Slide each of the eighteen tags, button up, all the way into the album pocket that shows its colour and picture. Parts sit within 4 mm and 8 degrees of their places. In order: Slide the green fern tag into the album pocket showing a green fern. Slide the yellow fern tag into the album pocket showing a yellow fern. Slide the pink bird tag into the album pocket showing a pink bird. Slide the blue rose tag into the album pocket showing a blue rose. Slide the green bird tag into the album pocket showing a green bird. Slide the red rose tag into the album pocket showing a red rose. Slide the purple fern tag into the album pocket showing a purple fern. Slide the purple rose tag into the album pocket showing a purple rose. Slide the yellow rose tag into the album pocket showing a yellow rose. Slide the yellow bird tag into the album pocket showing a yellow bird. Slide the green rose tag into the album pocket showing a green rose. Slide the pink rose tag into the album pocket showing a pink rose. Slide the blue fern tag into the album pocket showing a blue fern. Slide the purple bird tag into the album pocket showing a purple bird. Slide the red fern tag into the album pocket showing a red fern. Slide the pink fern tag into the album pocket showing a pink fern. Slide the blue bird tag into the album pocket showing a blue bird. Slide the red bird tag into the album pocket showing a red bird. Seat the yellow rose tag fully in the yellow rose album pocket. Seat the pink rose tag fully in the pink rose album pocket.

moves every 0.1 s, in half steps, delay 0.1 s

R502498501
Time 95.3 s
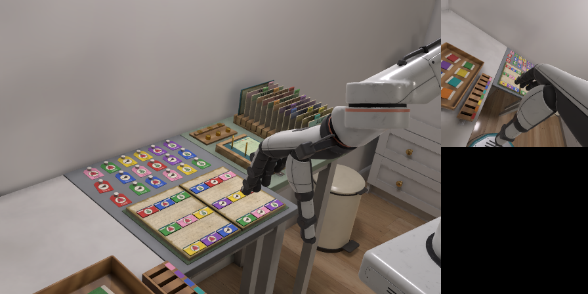C530 R541638437501600500444501583136t521485675i530648677m506649678r482650673l460647646e650535454

Ri499500500m500498500
Ri497500500m500473498r500485502l500497502
Ri494500500m501437479r501441491l502469509
Ri493500499m502424446r502417458l509424494
Rm503446440r503431425l510415454
Rm502478458r502470436l506447436
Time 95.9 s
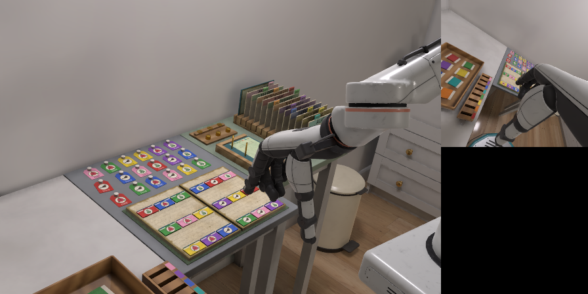C530 R541638437501600500444501583109t521484675i524647677m507583653r483587660l464607655e650535454

Rm501495484l501486452
Rm500499491r501500492l500500482
R501500503i500501500m500500494r501500497l501502492
R497502523t500506501i500496500
R491502554t500511501i500490500
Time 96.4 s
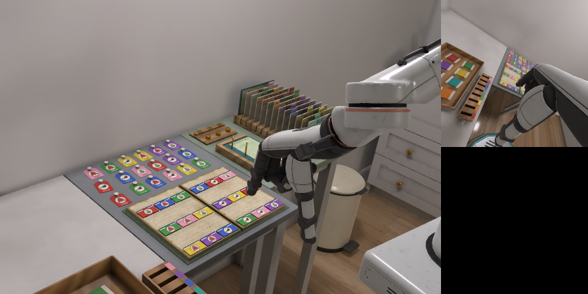C530 R541638437501600500444500583097t521484675i522643678m509562608r486557596l469554589e650535454

R490500556t500513501i500488500m500500499
R496498528t500513500i500489499
Rt500512500i500488500
Rt500512500i500488500
R502500501t500513500i500487499
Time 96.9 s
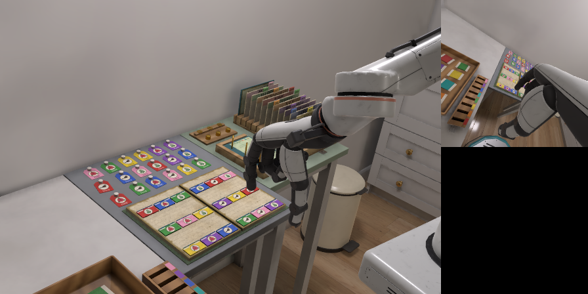C530 R539638446501600499444501583072t522501677i522628678m509562605r486557594l470556585e651535454

Rt500512500i500488493
Rt500510499i500488486
Rt500509494i501488481
Rt500510485i502490486
R502494501t501508483i502490493
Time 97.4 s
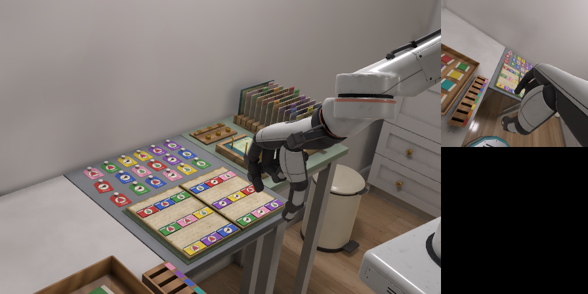C530 R539638446501600500444501583043t522520676i522605667m509562605r486557594l470556585e651535454

R502484501t500503491i501498499e500486500
R501468503t501505492i500496500e500468500
R501456503t502510495e500458500
R504456502t500502501i500497499r500500499l500500499e500458500
R504466502t499497500i500499500e498462499
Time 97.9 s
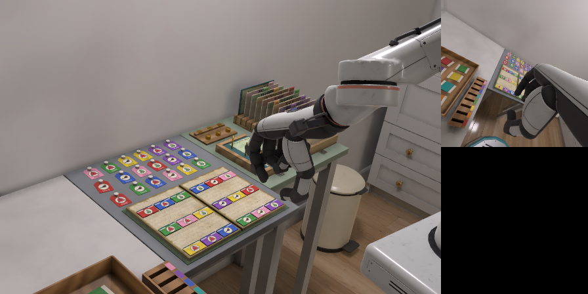C530 R539632446501600500444501583023t523534656i524594657m509561605r486557594l470556585e651530454

R502482501t500500498e498478499
hold
Rr500500501
Rt500503499i500499499
Rt501508498i501494497m500500498r500501498l501500498
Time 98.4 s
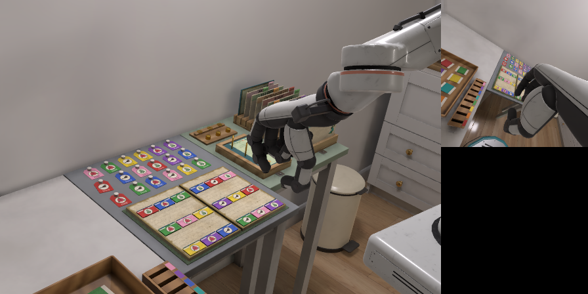C530 R539628446501600500444501583021t524536655i524594657m509561605r486557593l470556584e651525454

Rt501504500i500499500m500501500r499500500l501500500
Rt500503500i500497500m500500499r499500499l500500499 B507499505
Rt500498501i500502501m500500502r500500501l500500501 B521497515
Rt500499501 B537495527
Rr500500501 B547494535
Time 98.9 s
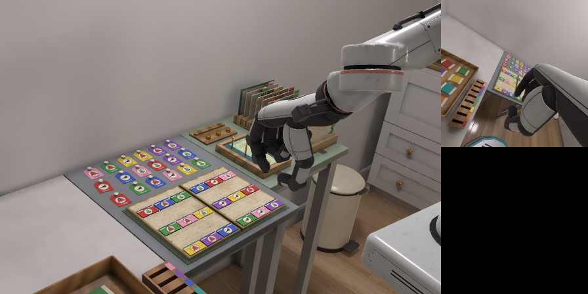C530 R537627446501600500442500582014t524541654i525591656m509561604r486557593l470556584e649525457

B552493538
B548493536
B540495530
B524497519
B509499507
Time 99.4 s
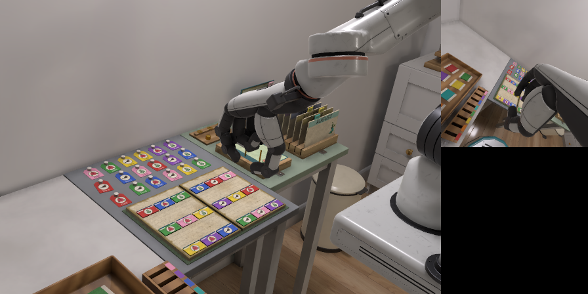C530 R525628454501600500432501573016t524540655i525593656m509561606r486557594l470556584e635525479

hold
hold
hold
hold
hold
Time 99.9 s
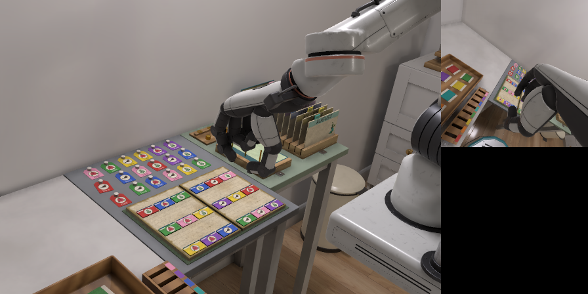C530 R524628454501600500431500573016t524540655i525593656m509561606r486557594l470556584e633525480

hold
hold
R501498503
R497500505
R491500509
R484500512501500503500
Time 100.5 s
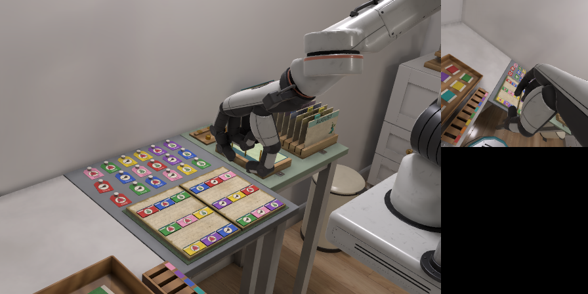C530 R523628455501600500431501573016t524540655i525593656m509561606r486557594l470556584e633525480

R479500518
R473502524503498504500
R467502528503498504500
R461502534502498505500
R457504541503498506500
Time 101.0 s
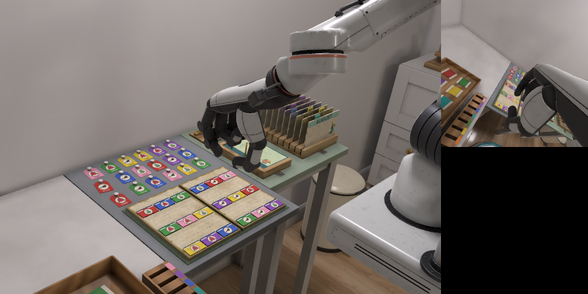C530 R516628459499600501430498572016t524540655i525593656m509561606r486557594l470556584e630525478

R456504544505498507500
R450506550505498507500
R447508555503496506500
R446510566504496505500
R446512571506496506500
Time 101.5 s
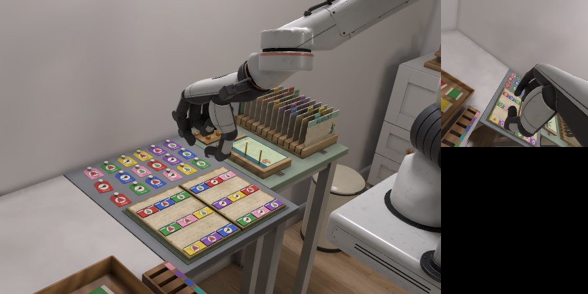C530 R504630470495600504429494570016t524540655i525593656m509561606r486557594l470556584e623525476

R447514576507496508500
R448516583505496507500
R451518590505496507500
R455522596506496506500
R460524599506496506500
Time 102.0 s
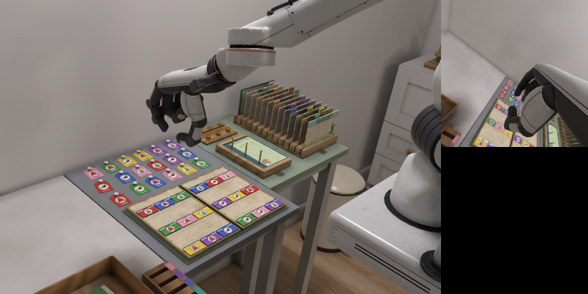C530 R489634490492599507426489567016t524540655i525593656m509561606r486557594l470556584e612526476

R465526602506494506500
R470528609504494505500
R480530612504494505500
R486532613504494505500
R494536611504492502500
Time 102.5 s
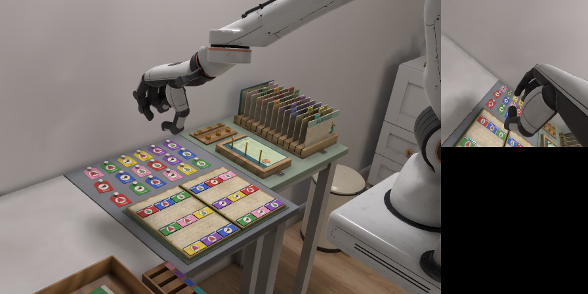C530 R478642518489599510423486562016t524540655i525593656m509561606r486557594l470556584e599529483

R499536611504490502500
R506536610504488502500
R509538609504484500500
R513538605506480501500
R516536600507476499500
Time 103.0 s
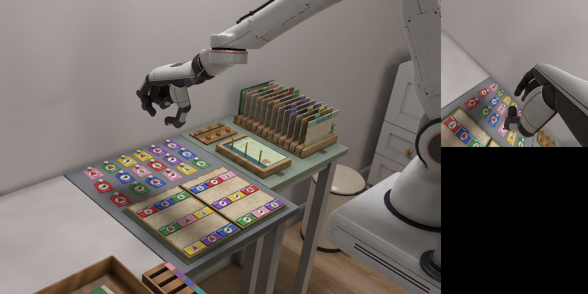C530 R477655551488599511416484552016t524540655i525593656m509561606r486557594l470556584e590535496

R521534596508472498500
R526536587508470498500
R530538578508468498500
R533540568508468498500
R539540558506468497500
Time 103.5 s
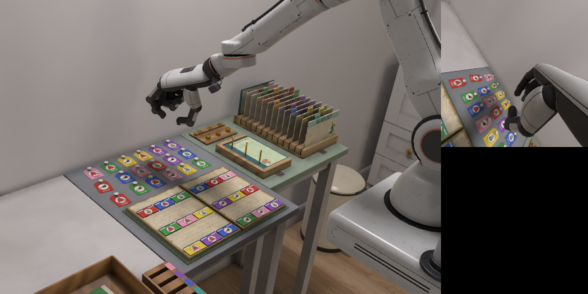C530 R482667575488598514405484526016t524540655i525593656m509561606r486557594l470556584e586543512

R544540549505468498500
R545538543505470498500
R548538537505472496500
R547534530502476496500
R546532525502478496500
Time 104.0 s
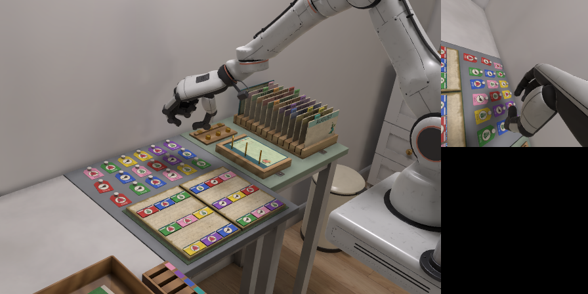C530 R492677587486598515401486498016t524540655i525593656m509561606r486557594l470556584e586551526

R543528521502480496500
R539524517501482498500
R536522513501484498500
R531518510501486498500
R525514509501490498500
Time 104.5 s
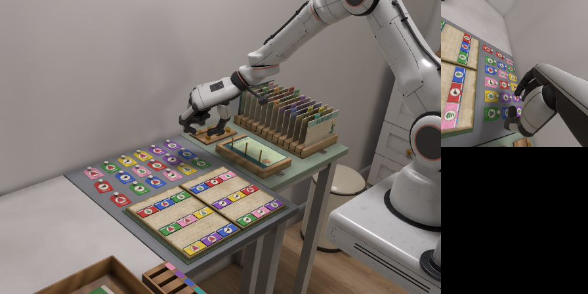C530 R504686594485598515403489477016t524540655i525593656m509561606r486557594l470556584e589557534

R516508504500494500500
R511502501
R504500500
hold
hold
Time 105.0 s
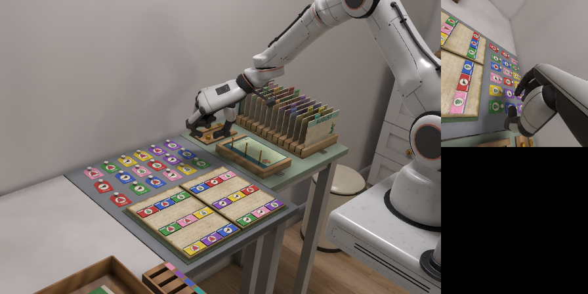C530 R508688595485598514405489472016t524540655i525593656m509561606r486557594l470556584e590559536

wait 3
R504496497
hold
hold
R501498498
hold
hold
R498506499
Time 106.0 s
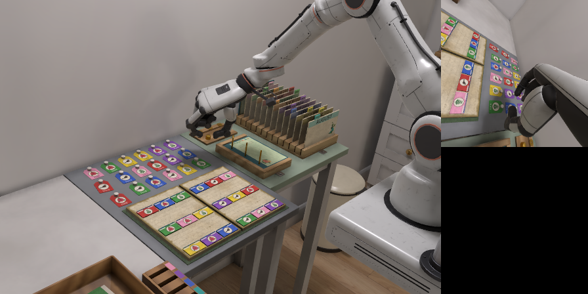C530 R508688595485598514405489472016t524540655i525593656m509561606r486557594l470556584e590559536

R493516501
R486530504
R481540506
R478550506
R480550507
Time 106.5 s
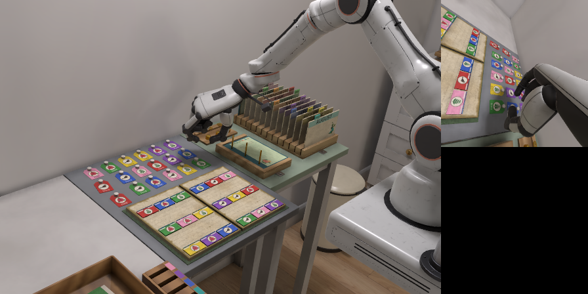C530 R505694596485598513405490472016t524540655i525593656m509561606r486557594l470556584e587564539

R488540505
R496528500
R498512499502500501500
R501502498
hold
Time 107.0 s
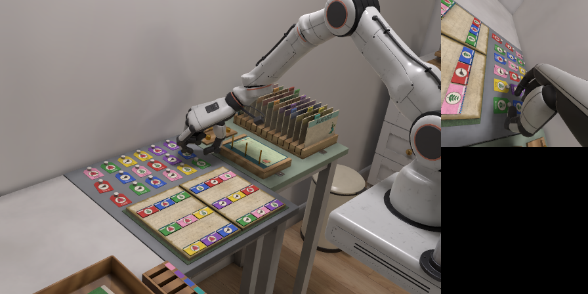C530 R501704597486598514405490472016t524540655i525593656m509561606r486557594l470556584e583572542

R503496499500500500500
hold
hold
hold
R499502497
R498504492
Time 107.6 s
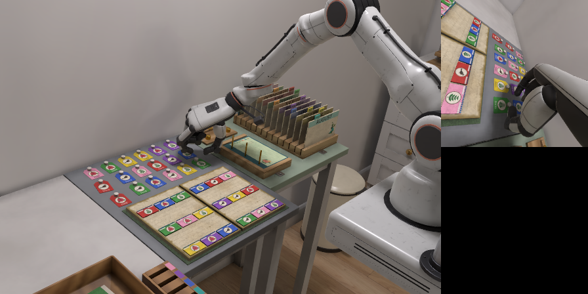C530 R501704597486598514405490472016t524540655i525593656m509561606r486557594l470556584e583571542

R498506492
R500506496
R501508498
R503506499
R503506499
